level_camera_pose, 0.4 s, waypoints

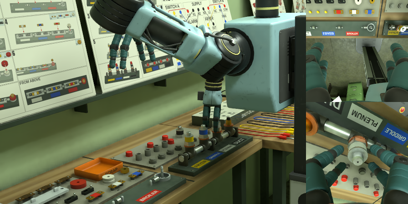R 181 511 1756, -8 100 2, -20 0 -98, 44, tips 18 -30 131, 19 30 131, -19 29 131, -19 -29 131. L -67 209 1404, 0 100 0, 60 0 80, 112, tips 19 66 131, 19 -66 131, -19 -66 131, -19 66 131. Base. Camera 597, -1 23 97, 100 5 0
R545628689492600502480500402044t500500500i500500500m500500500r500500500 L483552601500600500560500580112t500500500i500500500m500500500r500500500 B500500500

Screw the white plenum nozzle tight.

R545628688492600500501500400044t500499500i500500499
